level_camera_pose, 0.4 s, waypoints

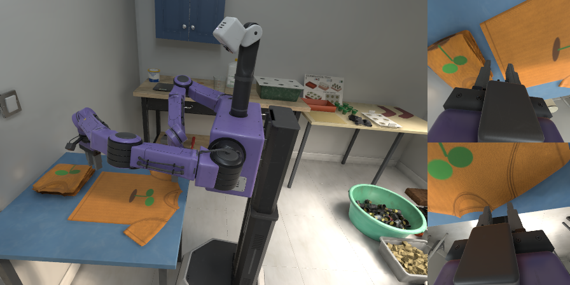R -113 647 823, 0 100 0, 0 0 100, 36. L -455 600 805, 1 100 0, 85 -1 -53, 36. Base. Camera 1507, 4 49 87, 100 -9 0
R472662456500600500500500600036 L386650451501600500585499447036 B500500500

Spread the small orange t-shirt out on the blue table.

R472666456 L386660453501600499549499413036
